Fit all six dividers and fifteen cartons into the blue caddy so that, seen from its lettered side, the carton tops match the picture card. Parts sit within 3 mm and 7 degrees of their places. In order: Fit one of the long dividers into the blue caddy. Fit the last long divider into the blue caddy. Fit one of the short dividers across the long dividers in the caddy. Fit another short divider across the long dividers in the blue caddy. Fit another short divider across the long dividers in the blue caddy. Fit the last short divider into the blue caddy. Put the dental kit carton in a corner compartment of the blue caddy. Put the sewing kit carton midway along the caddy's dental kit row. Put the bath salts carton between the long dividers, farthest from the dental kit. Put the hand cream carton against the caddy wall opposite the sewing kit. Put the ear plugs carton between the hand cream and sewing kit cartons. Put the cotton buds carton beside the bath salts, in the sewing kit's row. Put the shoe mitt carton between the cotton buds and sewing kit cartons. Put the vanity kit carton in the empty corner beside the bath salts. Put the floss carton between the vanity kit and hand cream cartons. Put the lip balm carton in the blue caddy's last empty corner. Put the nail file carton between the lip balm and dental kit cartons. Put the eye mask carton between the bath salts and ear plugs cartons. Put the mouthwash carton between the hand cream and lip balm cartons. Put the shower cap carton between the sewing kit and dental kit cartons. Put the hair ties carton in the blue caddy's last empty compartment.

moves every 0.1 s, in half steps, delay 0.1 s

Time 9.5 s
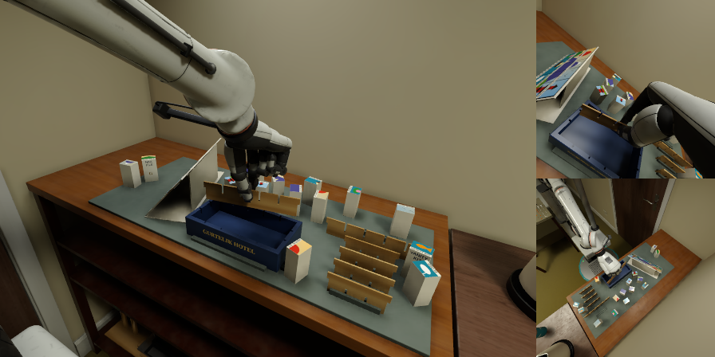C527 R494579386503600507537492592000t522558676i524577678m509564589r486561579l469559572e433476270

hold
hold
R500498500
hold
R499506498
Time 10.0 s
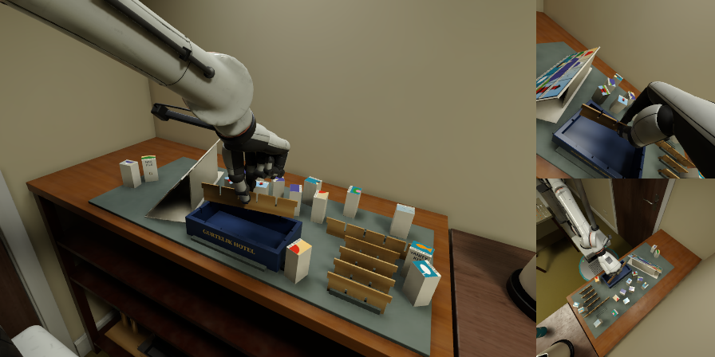C527 R493580386502600507537493593000t522558676i524577678m509564589r486561579l469559572e433476270

R500520492501502498500t503513496
R499532490503502497500
R497534490
R500530492501504498500
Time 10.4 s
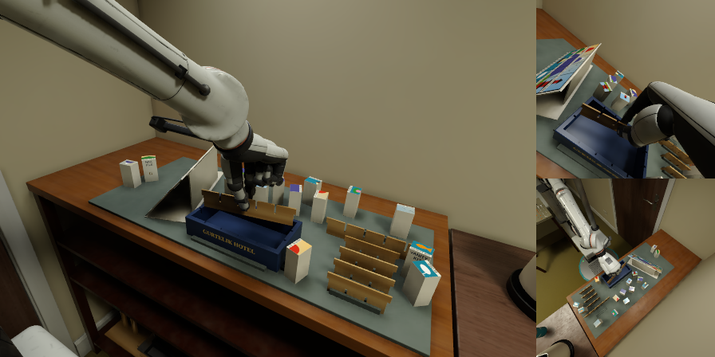C527 R493585385503600508538491592000t522558676i524577678m509564589r486561579l469559572e433476270

R498524494500512500500
R496518495500518500500
R497512497500518500500
R496506499500516500500
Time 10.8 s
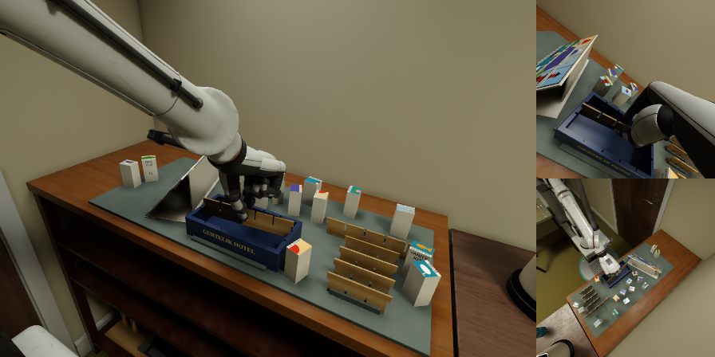C527 R493589384504600508545491589000t522558676i524577678m509564589r486561579l469559572e434476271

R498504499500516500500
R498504499500512500500
R500506500500508500500
R501506502
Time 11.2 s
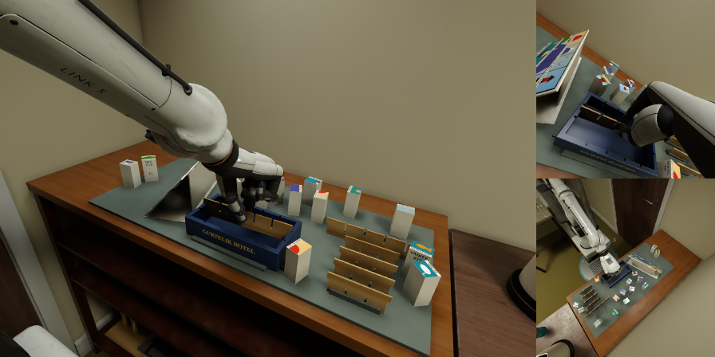C527 R492591383505600508555491583000t522558676i524577678m509564589r486561579l469559572e434476270

R501504504
R502502506
R504502505
R504500505
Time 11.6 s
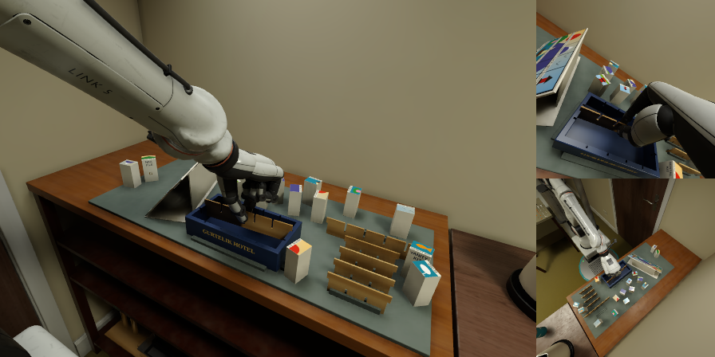C527 R493592385506600507556491582000t521558676i524577678m509564589r486561579l469559572e435476272

R504500505
R504502505
R504502505
R504504505
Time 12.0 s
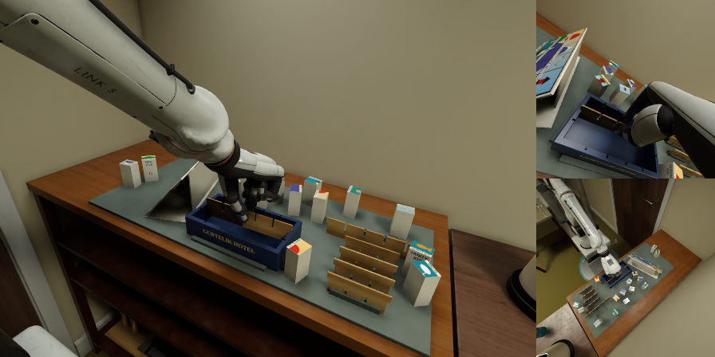C527 R493592385506600507556491582000t521558676i524576677m509564589r486561579l469559572e436476273

R502508501
R500514500
R500518500t504514496i501489496
R500514500t502506498i500495498
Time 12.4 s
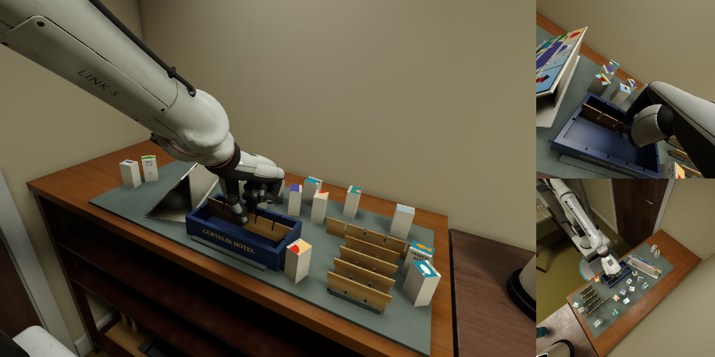C527 R493593385506600507556491582000t521557676i524576677m509564589r486561579l469559572e436476274

Rt501500500i500501500
R502510499t501499500
Rt501499500i500502500
Rt501499499i500503500
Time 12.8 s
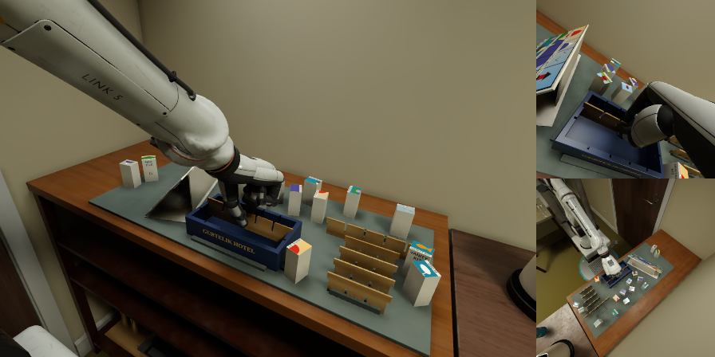C527 R493595386506600507556491582000t521554677i524577677m509564589r486561579l469559572e437476275

Rt501498499i500504500
Ri500503500
Rt501498500i500501500
Rt500499500
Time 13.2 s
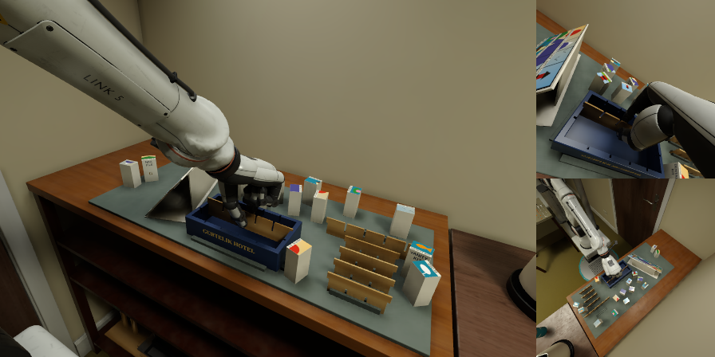C527 R493595386506600507556491582000t522552676i524580677m509564589r486561579l469559572e437476275

R501500498t500498501i499501501m500501504r500499502l500499502
Ri499502501m500498509r501497509l500497508
R501500498i499502501m500499506r501498506l500498506
Rt500499500m499498509r500498509l502497506
Ri500501500m499499507r499499507l502498504
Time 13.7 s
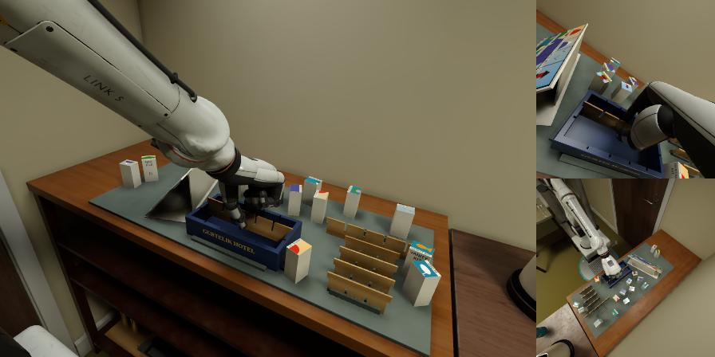C527 R494595385506600507556491582001t522550677i523582678m509563597r487559586l469556578e437476275

R502498499t500498500i500502500m500499507l501498504
R503492497499498502500i499502500m500500503
R506488498500496506500i499502500m500500502r500500502l500501502
R506486498499496509500
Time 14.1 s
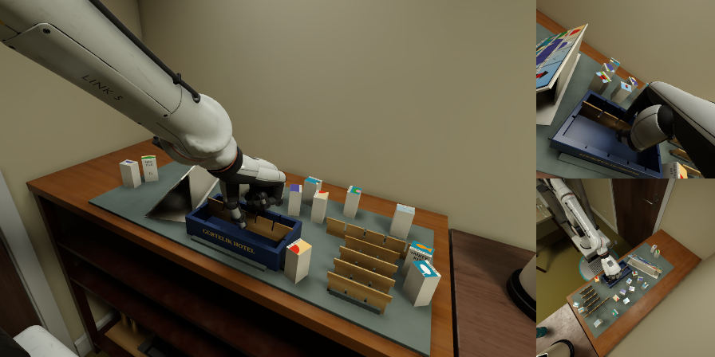C527 R494594385504600507555492583003t521548677i522584678m509562604r486558593l470554583e437476275

R504484501499496509500l500501502
R501488502
R500494500501498502500
hold
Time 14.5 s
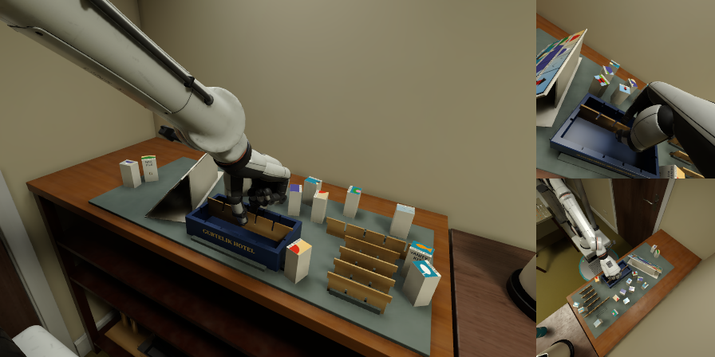C527 R494592385499600506554495584003t521548677i522584678m509562605r486558594l469555585e437476275

Rt500502500i500498500l501500500
Rt500505500i501495500
Rt500505500
Rt500505500i501495500
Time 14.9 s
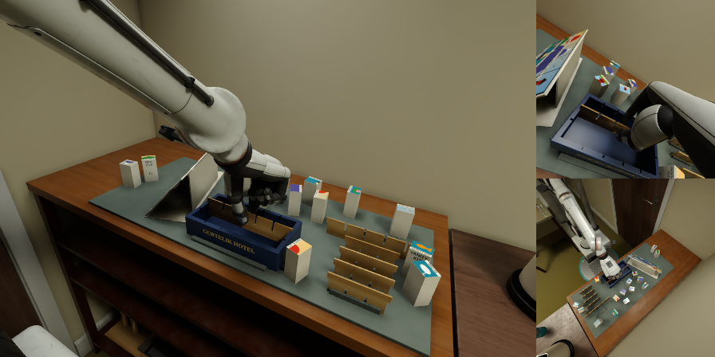C527 R494592385498600507553495585001t522550677i522583678m509561605r486558594l470555585e437476275

Rt500505500i500495500
Rt500505500i500495500
Rt500501500i500497500
Rt500505498i501495498m500500499r500500498l500500499
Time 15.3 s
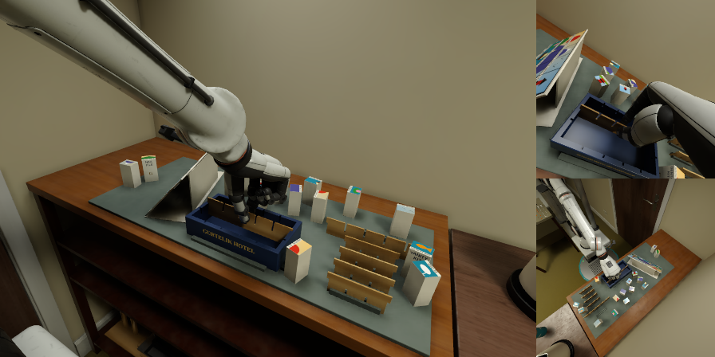C527 R494592385499600507553495585000t522555677i523577679m509561605r486558594l470555585e436476275

R499496498499502498500t501511496i502490496m500500496r500500496l500500496
R498494499499502496500t501515494i502486494m500500495r500500496l501500496
R498492499500502494500i502487495m500500495r500500496l501501496
R498494499t501514495i502486495m500500495r500500496l501501496
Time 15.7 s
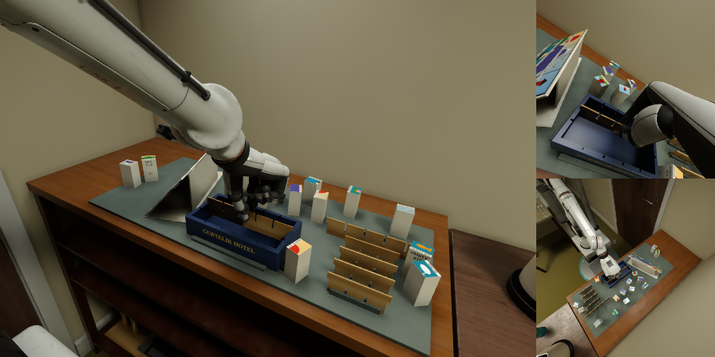C527 R494591385501600506554494584000t522557676i523575678m509562601r486557590l470555581e436476274

R496494499499502496500m500500496r500500496
R498494499499502496500m500500496r500501496l501501497
R499494498499502498500m500500496r500501496l500501497
hold
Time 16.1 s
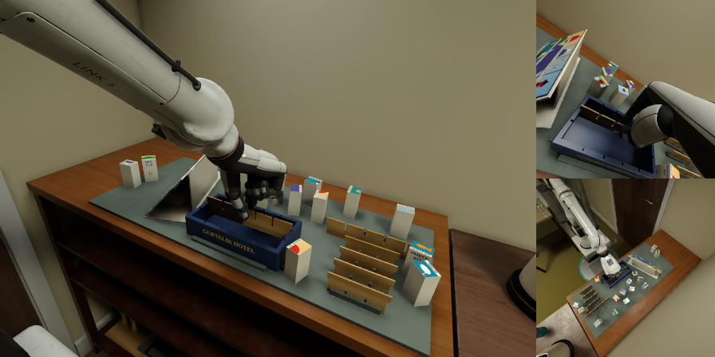C527 R494590385504600506555493583000t521557676i523575678m509562596r486557586l470557577e435476273

Rm500500496r499501496l500501497
hold
Rm500501497r500501497l500501498
Rm500502498r500502498l500501498
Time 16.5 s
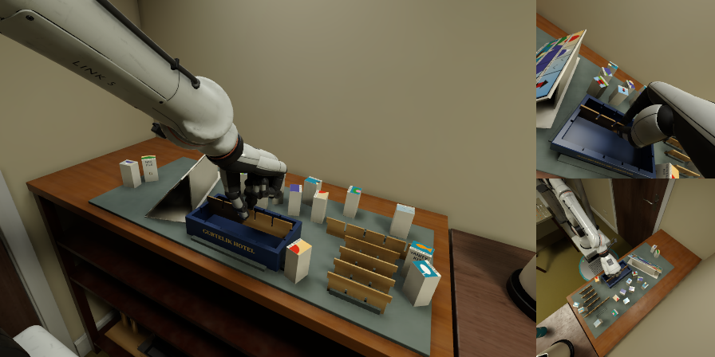C527 R494590385504600506556493583000t521557676i523575678m509562592r486559582l470558574e435476272

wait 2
R501502498504502499500
R501504498510502497500
R501506498
R502506499
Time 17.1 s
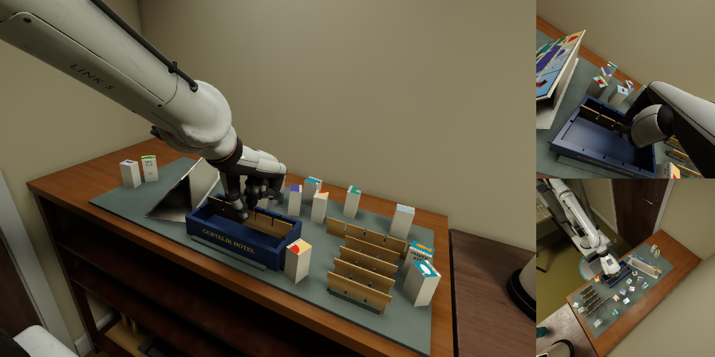C527 R494590385505600508556491582000t521557676i523575678m509564590r486560580l469559572e435476272

hold
R502502501
R503502503
R504504505
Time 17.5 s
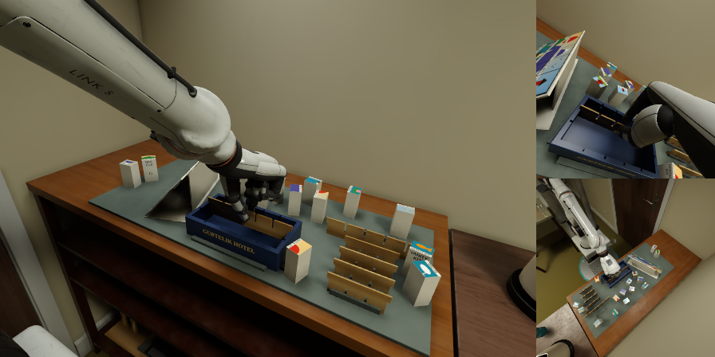C527 R494591385505599510556489582000t521557676i523575678m509564590r486560580l469559572e435476272

R504504505
R504500505
R502502501
R500506500
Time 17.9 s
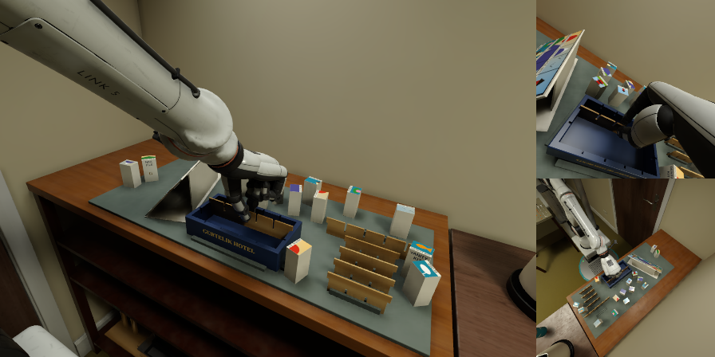C527 R494592386505599510556489582000t521556676i523574678m509564590r486560580l469559572e436476274

R500510500
R499512498t502513496i502490496m500500499r500501499
R499508498t501505499i501496499
R501504498t500499500i500501500m500500501r500499500
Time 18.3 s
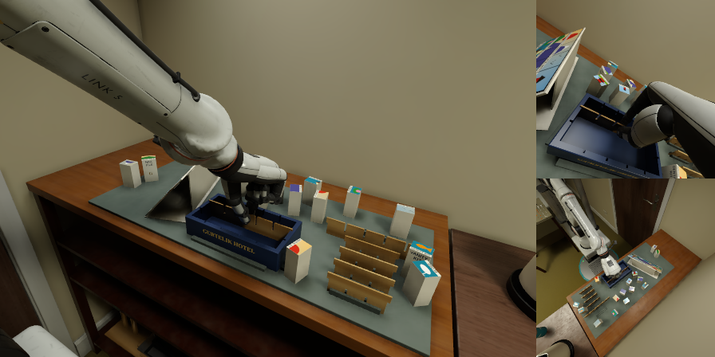C527 R494594386505599510556489582000t521556676i523575678m509564590r486560580l469559572e437476275

Rm500500501r500499500
Rt500498500i500501500
Rt500498500i500502500
R499500498t500495500i499505500r500500501l500500501
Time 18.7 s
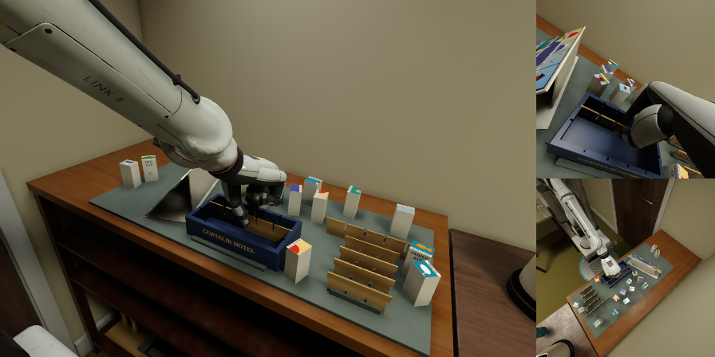C527 R494594386505599510556489582000t521554677i523576678m509564590r486560580l469559572e437476275

Ri499507500m500498507r500500505l500499504
Rt500498500m500500506r500499505l500498504
R502494499m500498509r500498510l501497508
R502482499m500501505l501499505
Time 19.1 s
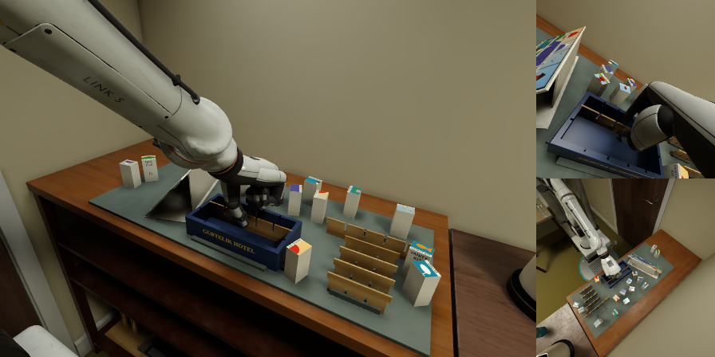C527 R494594386505599510556489582002t521549677i523582678m509563596r486559584l469558575e437476275

R506472498t500497500i499502500m500500503r500499507l501500505
R520468496t500497500i499502500m500500503l500500502
R536470495m500500503r499499502l500500502
R558482493l500500502
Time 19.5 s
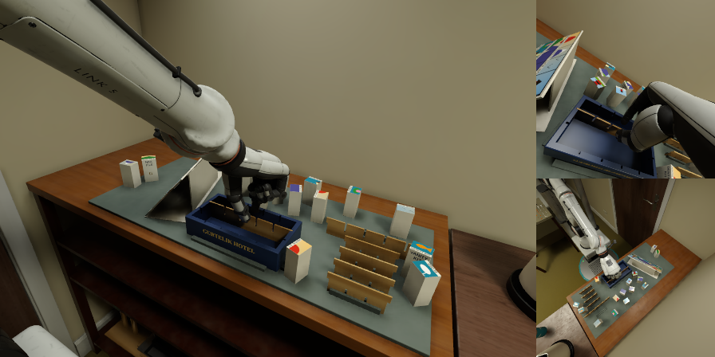C527 R496590386505599510556489582005t521548677i522584678m509563601r486558592l469557581e435476273

R574494488498500501500m500500503r500500501l501500502
R586500486498500499500
R592500487498500499500l501499501
R600500484m500499501
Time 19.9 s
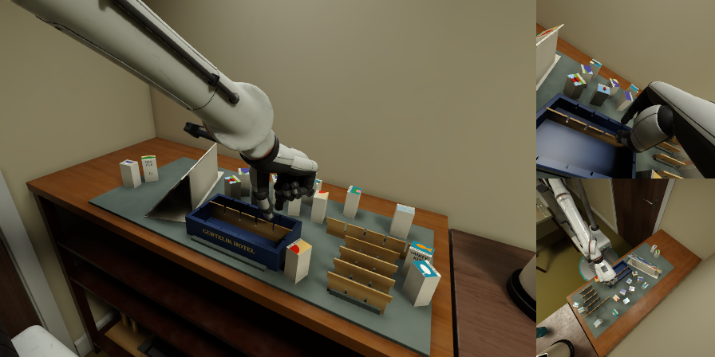C527 R511587384504599509556490582006t521547677i522585678m509563605r486557594l470556584e438476278

R608500484l500499501
R616500482498500499500
R618500483
R614498484
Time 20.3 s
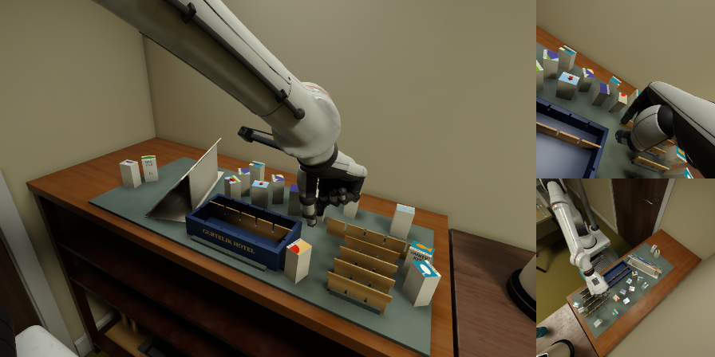C527 R531587381503600508556491583005t521547677i522585678m509562606r486557594l470555584e449477287

R610498483499500498500
R600498484
R570500489499498496500
R544498493499500496500
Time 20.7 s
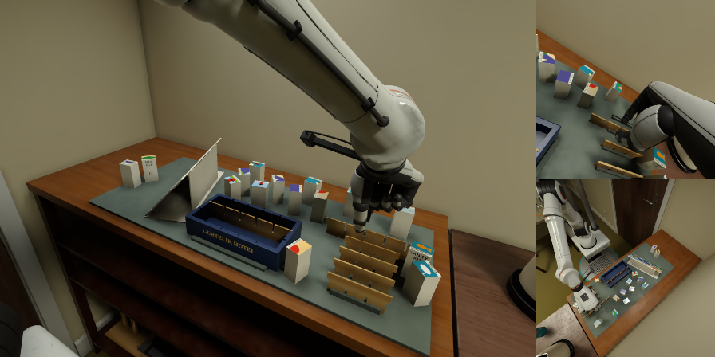C527 R558587378502600507555493583005t521547677i522585678m509562606r486557594l470555585e464481294

R518496497
hold
hold
hold
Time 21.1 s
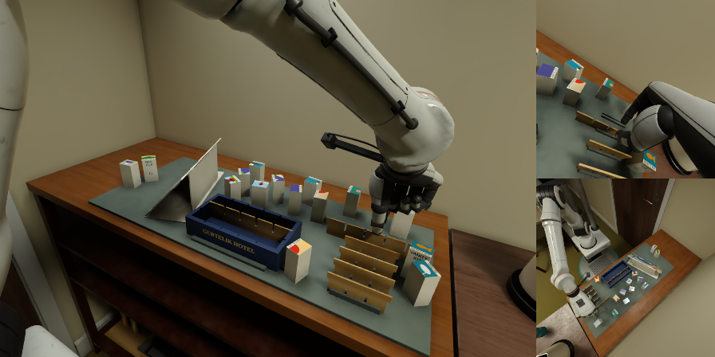C527 R564587377503600506555493583005t521547677i522585678m509562606r486557594l470555585e467482295

hold
hold
R496498501
hold
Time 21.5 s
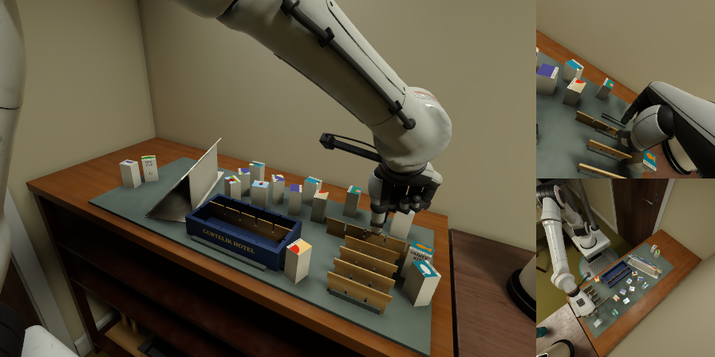C527 R564587377504600506555493583005t521547677i522585678m509562606r486557594l470555585e467482295

hold
R498500499
R498508499
R496518499
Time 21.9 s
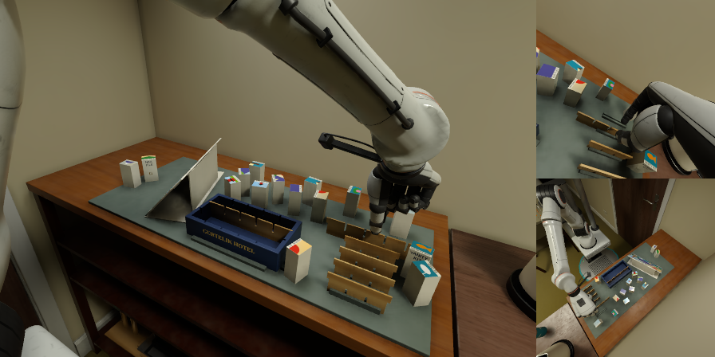C527 R564587377504600506555493583005t521547677i522585678m509562606r486557594l470555585e467482295

R496530499
R498534499t500503500i500497500
R499528498t500502500i500498500
R499516498500500500500t501506498i501494498m500500497r500500498l501501498
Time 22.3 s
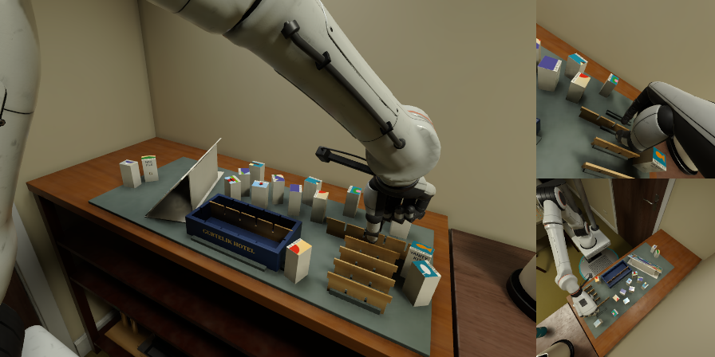C527 R563594377504600506555493583003t521548677i522584678m509562606r486557594l470555585e469483296

Rt500504500i501496500m499500500r499500500l501500500
hold
R498496499500500500500i500499501r500500501l500500501
Rt500503500i500496500
